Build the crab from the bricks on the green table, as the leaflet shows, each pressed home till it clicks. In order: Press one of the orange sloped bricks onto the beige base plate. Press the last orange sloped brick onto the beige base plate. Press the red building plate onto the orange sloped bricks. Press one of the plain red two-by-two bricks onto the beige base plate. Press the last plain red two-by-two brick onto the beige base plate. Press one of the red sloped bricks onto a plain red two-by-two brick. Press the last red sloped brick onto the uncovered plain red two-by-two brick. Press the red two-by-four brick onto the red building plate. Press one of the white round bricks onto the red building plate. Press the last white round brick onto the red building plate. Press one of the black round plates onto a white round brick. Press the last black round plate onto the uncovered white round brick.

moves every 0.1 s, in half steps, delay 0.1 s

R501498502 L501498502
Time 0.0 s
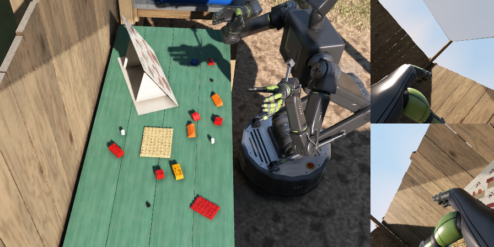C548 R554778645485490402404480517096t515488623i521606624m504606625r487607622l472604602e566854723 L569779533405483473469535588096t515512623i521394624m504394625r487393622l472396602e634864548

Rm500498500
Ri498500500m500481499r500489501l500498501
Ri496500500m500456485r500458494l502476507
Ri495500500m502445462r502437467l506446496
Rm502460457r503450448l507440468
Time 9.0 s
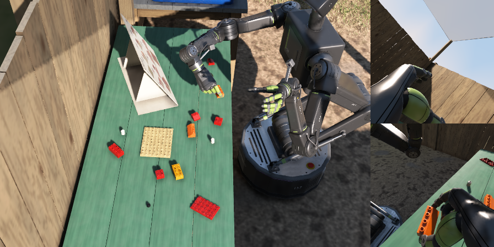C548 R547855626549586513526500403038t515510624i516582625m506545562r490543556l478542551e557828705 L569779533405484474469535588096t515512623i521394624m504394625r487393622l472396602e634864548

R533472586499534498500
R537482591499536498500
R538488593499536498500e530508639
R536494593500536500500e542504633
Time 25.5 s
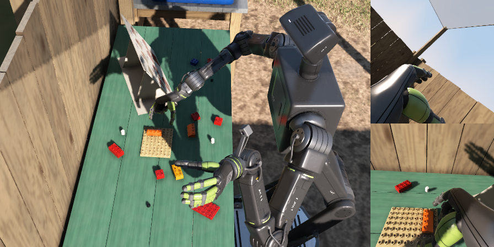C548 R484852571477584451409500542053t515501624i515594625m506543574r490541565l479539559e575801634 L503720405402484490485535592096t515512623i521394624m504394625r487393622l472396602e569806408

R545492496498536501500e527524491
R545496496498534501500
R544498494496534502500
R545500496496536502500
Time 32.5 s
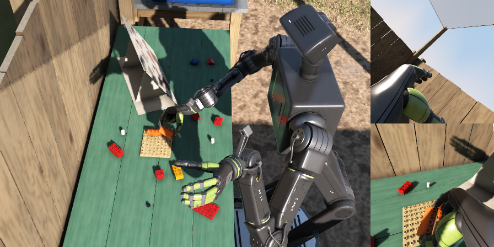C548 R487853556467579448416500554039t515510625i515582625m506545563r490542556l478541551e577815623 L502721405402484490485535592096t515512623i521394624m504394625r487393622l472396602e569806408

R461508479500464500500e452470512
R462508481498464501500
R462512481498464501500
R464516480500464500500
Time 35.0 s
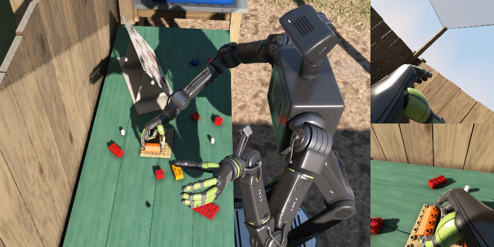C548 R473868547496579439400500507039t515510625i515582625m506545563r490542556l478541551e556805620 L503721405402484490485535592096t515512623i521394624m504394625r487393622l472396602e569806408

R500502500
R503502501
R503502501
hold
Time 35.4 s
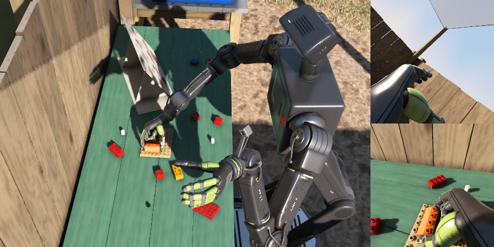C548 R472868547495579438400500507039t515510625i515582625m506545563r490542556l478541551e556805620 L503720405402484490485535592096t515512623i521394624m504394625r487393622l472396602e569806408

hold
R504510498t503535493i504466492r500501500l500501500
R504518498501502497500t503536492i504464491
R505524497t502537492
R505528497502500495500
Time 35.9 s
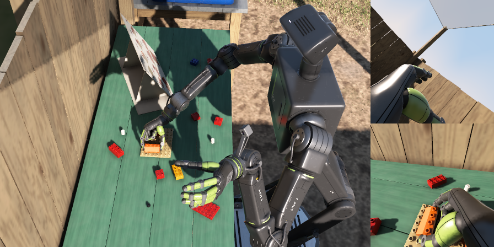C548 R472869547495578438400500508038t517510625i516581625m506545563r490543556l478542551e556806619 L503720405402483490484535592096t515512623i521394624m504394625r487393622l472396602e568806408

R505530497502500490500
R505528497502500490500
R506528499502500490500
R506528499501500488500
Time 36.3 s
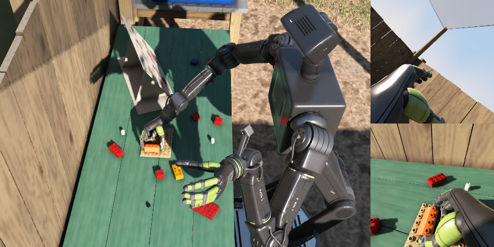C548 R472870547497578438400503508039t516509625i517580625m506545563r490543556l478542551e554804619 L503720405402483490484535592096t515512623i521394624m504394625r487393622l472396602e568806408

hold
hold
hold
R510532502505500496500
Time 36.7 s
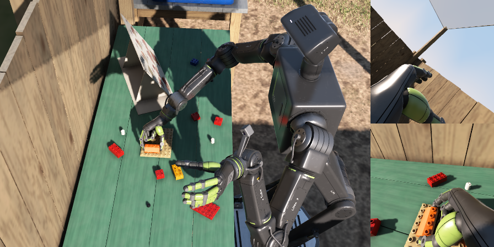C548 R472870547498578437400504508039t516508625i517580625m506545563r490543556l478542551e553803619 L503720405402483490484535592096t515512623i521394624m504394625r487393622l472396602e569807408

R512536505504500498500
R514538506504500500500
R514538506504500500500
R512538503505500502500
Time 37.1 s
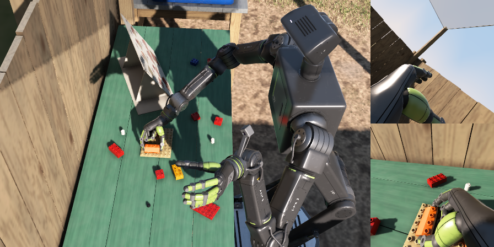C548 R472870548495578437400500507039t518508625i518580625m506545563r490543556l478542551e555805619 L503720404402483490484535592096t515512623i521394624m504394625r487393622l472396602e569806408

R511538499505500502500
R511538495505502496500
R508538494503502488500
R509538496504502485500
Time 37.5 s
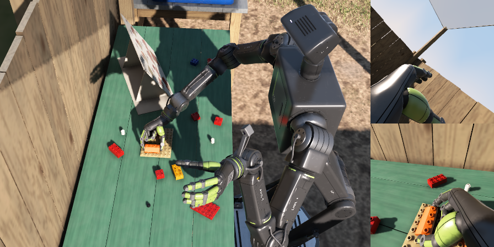C548 R472870548496578437400501507039t518509625i518580625m506545563r490543556l478542551e554804619 L503720405402483490484535592096t515512623i521394624m504394625r487393622l472396602e568806408

R509538500504502485500e484494490
hold
R510538502504502489500
hold
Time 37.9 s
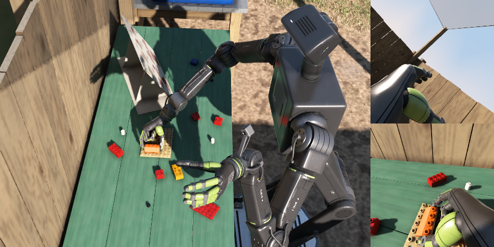C548 R472870547498578437400504508039t517507625i518579625m506545563r490543556l478542551e552803619 L504720404402483490484535592096t515512623i521394624m504394625r487393622l472396602e569806408

hold
R509524500505500496500
R507510501504500503500t501530495i500475495
R504502500502500504500t500510500i500491499
R503498501502500504500t500498500i501500500
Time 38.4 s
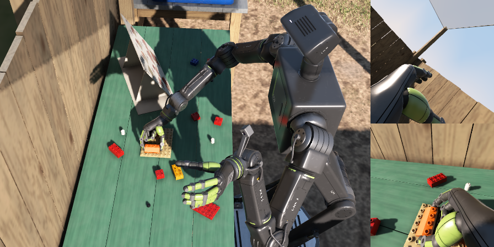C548 R472870547496578438400501508040t517508625i517580625m506545563r490543556l478542551e554804619 L503721404402484490485535592096t515512623i521394624m504394625r487393622l472396602e569806408

R503496501t500497500i501502500
Rt499495500i501504500
Rt498494499i499509500m500499505r500498503l501498502
Rt498496499i498509500m500498507r500499503l500499502
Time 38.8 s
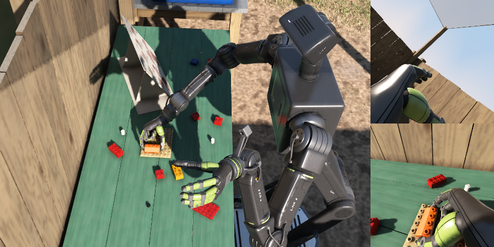C548 R472870548495579439400500508046t517503625i518584625m506545563r490543556l478542551e555805619 L502720405402484490485535592096t515512623i521394624m504394625r487393622l472396602e569806408

Rt499500500i498505500m500499507r500498507l501498505
Ri498501500m500500506r500499505l500500504
R502496499r500500504l500500502
R502486499t499501500r500500502l500500502
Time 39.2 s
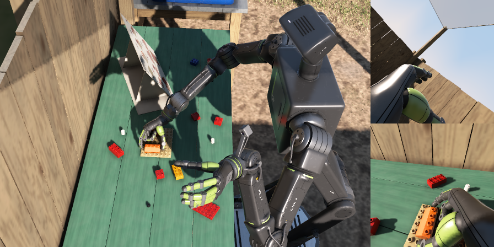C548 R472870548495579439400500508051t516501624i516591625m506543572r490541563l478540556e555805619 L503720405402484490485535592096t515512623i521394624m504394625r487393622l472396602e569806408

R503474501t500502500m500500501r500500502
R501468502t500502500
R503470501t500506500i500493500m500500501r500500502l501499502
R505480506t500512500i500487500
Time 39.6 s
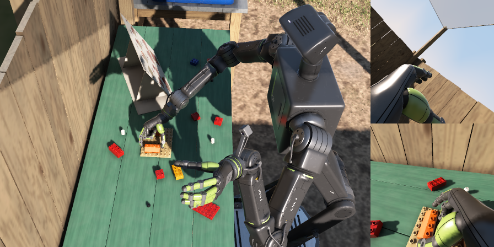C548 R472865547495579439400500508048t515503624i515590625m506543574r490541565l478540558e556803622 L503720405402484490485535592096t515512623i521394624m504394625r487393622l472396602e569806408

R508492512t500512500i500487500
R507498510t500511500i500488500
Rt500509500i500495500
Rt500503500i500496500
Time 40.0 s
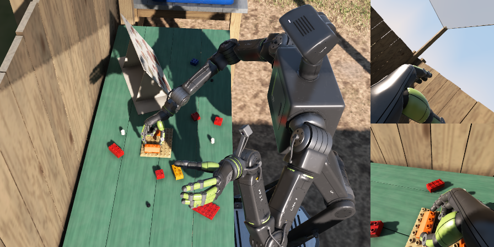C548 R473863549495579439400500508027t515517624i515574625m506543574r490541566l479539559e557802623 L503721405402484490485535592096t515512623i521394624m504394625r487393622l472396602e569806408

Rt500502500
R502504499t500499500i500499500
R503508501t500505499i500495499m500500499r500500498l500501499
R503510501t500503500i500499500m500501500r500499500l500501500
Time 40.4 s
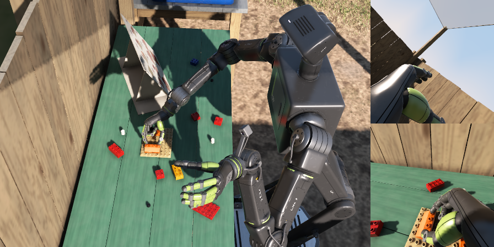C548 R473864549495579438400500508023t515520624i515572625m506543574r490541566l479539559e557802623 L503721405402484490485535592096t515512623i521394624m504394625r487393622l472396602e569806408

R503512501t500504500i500497500r500500499
R504520498501500497500t500507499i500494499m500500498r500500498l500500499
R506526495t500509498i500493499m500500497r500500497l501500497
R507532492501500493500t501511498i500493499m500500497r500500497
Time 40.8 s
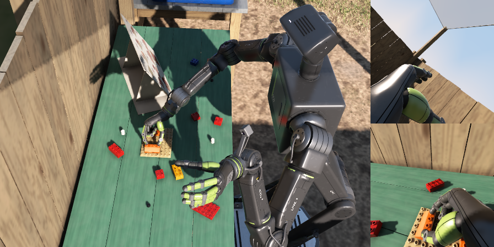C548 R472864549494578438400499508022t515519625i516569625m506544573r490540564l478540558e556803622 L503720405402483490484535592096t515512623i521394624m504394625r487393622l472396602e568806408

R507538492502500490500t501512498i500493499m500500497r500500497l501501498
R507540492503500488500t501513498i500493499m500500497r500500497l500500498
R511542495502500486500m500500497r500500497l500500498
R513542498503500492500
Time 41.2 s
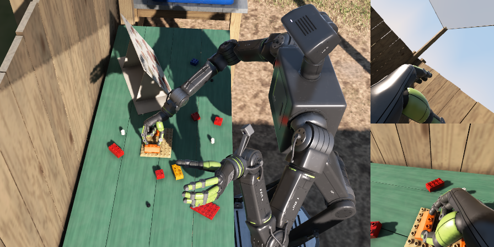C548 R472865549496578438400502508022t514518625i517566624m506544569r490540561l479540555e554802622 L504720405402483490484535592096t515512623i521394624m504394625r487393622l472396602e569806408

R513542500504498500500m500500497r500501497l500501498
R516540497504498505500
R514540493504500503500m500500497r500501498l500501498
hold
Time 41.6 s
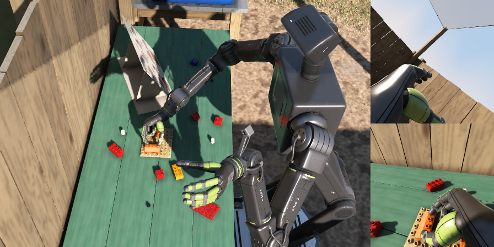C548 R472865549493578437400497507021t516519624i518566624m506544566r490541558l478541553e557804622 L504720405402483490484535592096t515512623i521394624m504394625r487393622l472396602e569807408

R510540493505500496500m500501498r500501499l500501498
Rt494498501i498508502m500500507r500499506l500498505
Rt492497501i497509502
Rt491497501i497511502
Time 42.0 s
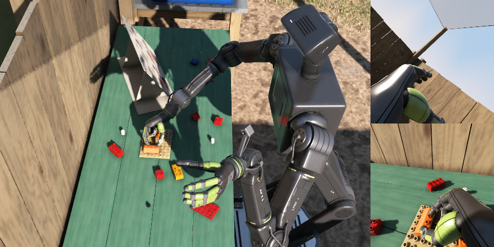C548 R473866549493578438400497507015t521524624i517565624m506544568r490540560l478540554e557804621 L503720405402483490484535592096t515512623i521394624m504394625r487393622l472396602e569806408

R505534497t490497501i497511502r500500502
Rt489496501i497512502m500500502r500500502l501500502
R496502502500500500500t488496501i497513502m500500502r500500502
Rt487495500m500500502r500500502
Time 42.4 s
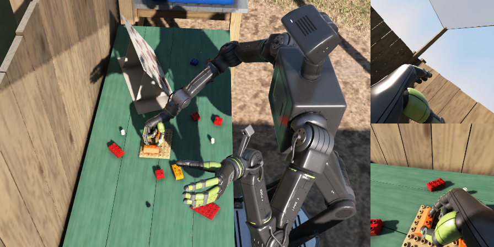C548 R473865549494578437400497507017t518525624i515570626m506544572r490540565l479539558e557804622 L503720405402483490484535592096t515512623i521394624m504394625r487393622l472396602e569807408

Ri497511500m500500502l500500501
R504506498t502500500i498505500
Rt506502500i498504500
R505504502501500497500t507502500i499502500
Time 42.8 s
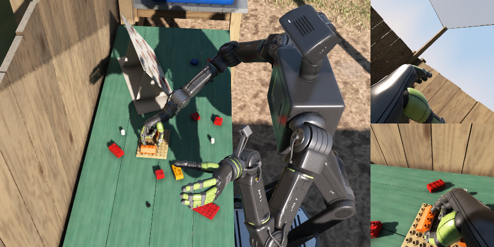C548 R472865548493578437400496507024t511521624i514577626m506544574r490540566l478539559e557804622 L503720404402484490484535592096t515512623i521394624m504394625r487393622l472396602e568806408

R505506502504502494500i499500500
R506504504505502491500t501497500i499503499
Rt500496500i499503499
R507502505
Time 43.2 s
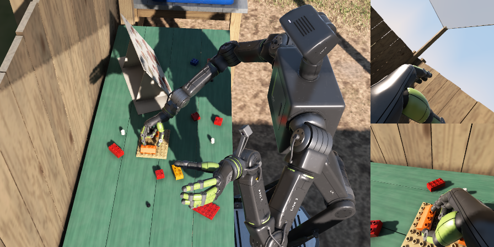C548 R473865549495579439400499508026t515520624i514579625m506544574r490540566l478539559e557803622 L502721404402484490485535592096t515512623i521394624m504394625r487393622l472396602e569806408

R507498505i499500500
R504490505501500497500
R503480501i500497500
R502470499i501496500
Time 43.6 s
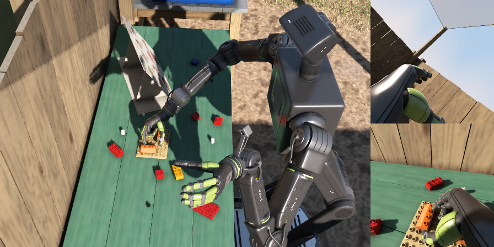C548 R473863549496579439400501508028t515518624i514579625m506544574r490540566l478539559e557802623 L502721405402484490485535592096t515512623i521394624m504394625r487393622l472396602e569806408

R502460499
R502450499i501498500
R500456500
R500468500
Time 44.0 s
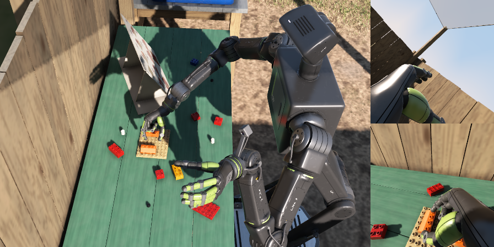C548 R473855549496579439400501508027t515518624i515576625m506544574r490540566l478539559e557799626 L503720405402484490485535592096t515512623i521394624m504394625r487393622l472396602e569806408

hold
hold
R503498501
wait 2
Rt500495501i500506501
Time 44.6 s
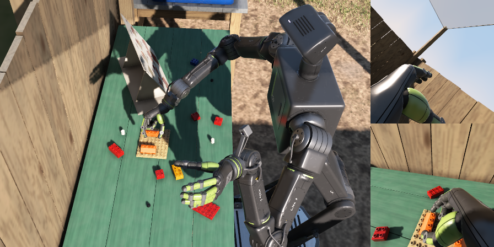C548 R473853549496579439400501508026t515518624i515576625m506544574r490540566l478539559e557798626 L503721405402484490485535592096t515512623i521394624m504394625r487393622l472396602e569806408

Rt500485501i500516501
Rt500476500i500521500
Rt501476498i501520498
Rt501484497i501514497
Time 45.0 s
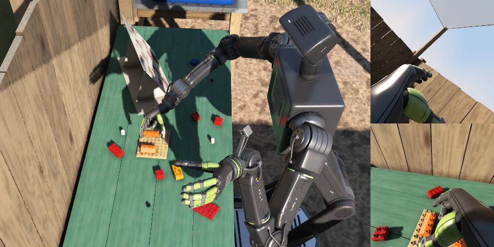C548 R473853549496579439400501508061t515495625i515598626m506544574r490540566l478539559e557798626 L503721405402484490485535592096t515512623i521394624m504394625r487393622l472396602e569806408

Ri500508498
hold
hold
R502498499t500502501i500499501
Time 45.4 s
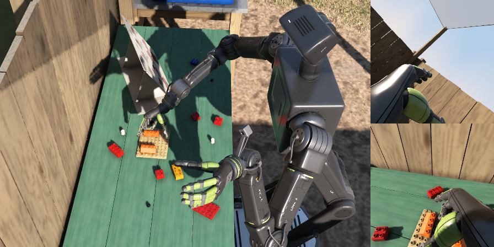C548 R473853549496579439400501508072t515488623i515606624m506544574r490540566l478539559e557798626 L503721405402484490485535592096t515512623i521394624m504394625r487393622l472396602e569806408

R507498492502498499500t500516501i500488502
R514498484503494501500t500517499i500488502
R523496473504490500500t500513497i500489500
R531496463509486500500t500508492
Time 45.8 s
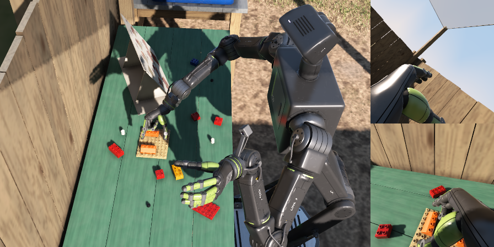C548 R476853546498581441400501504048t515505623i515591628m506544574r490540566l478539559e556799626 L503721405402484490485535592096t515512623i521394624m504394625r487393622l472396602e569806408

R538496450513480500500t500504494e482494491
R547496442515474499500t500503495i500493488
R554496436516472501500t500504493i500496493
R557498430517470503500i500497492
